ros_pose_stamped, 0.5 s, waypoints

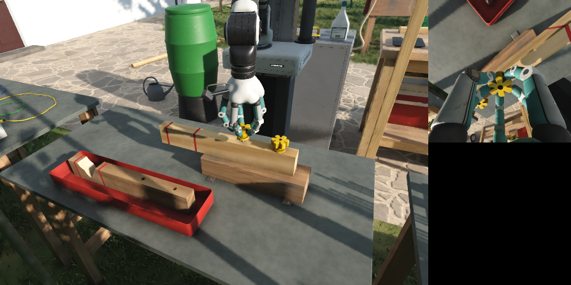R 595 166 205, 0 0 -100, -100 7 0, 39, tips 0 -24 146, 27 -10 146, 18 25 147, -17 23 147, -24 -8 147. Base. Camera 1178 403 584, -72 -41 -56, -46 89 -6
pose: {position: {x: 0.5951, y: 0.1659, z: 0.2054}, orientation: {x: -0.682, y: 0.731, z: 0.001, w: 0.002}}
gripper: {position: 0.0395}
thumb: {thumb_x: 0.0000, thumb_y: -0.0238, thumb_z: 0.1465}
index: {index_x: 0.0273, index_y: -0.0096, index_z: 0.1462}
middle: {middle_x: 0.0181, middle_y: 0.0247, middle_z: 0.1468}
ring: {ring_x: -0.0167, ring_y: 0.0234, ring_z: 0.1466}
little: {little_x: -0.0243, little_y: -0.0081, little_z: 0.1466}
base: {forward: 0.0000, left: 0.0000, turn_left: 0.000}

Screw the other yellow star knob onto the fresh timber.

pose: {position: {x: 0.5687, y: 0.1547, z: 0.1890}, orientation: {x: -0.729, y: 0.685, z: 0.000, w: -0.002}}
gripper: {position: 0.0245}
thumb: {thumb_x: 0.0000, thumb_y: -0.0123, thumb_z: 0.1413}
index: {index_x: 0.0143, index_y: -0.0026, index_z: 0.1392}
middle: {middle_x: 0.0075, middle_y: 0.0103, middle_z: 0.1393}
ring: {ring_x: -0.0072, ring_y: 0.0093, ring_z: 0.1392}
little: {little_x: -0.0103, little_y: -0.0021, little_z: 0.1386}
base: {forward: 0.0000, left: 0.0001, turn_left: 0.000}
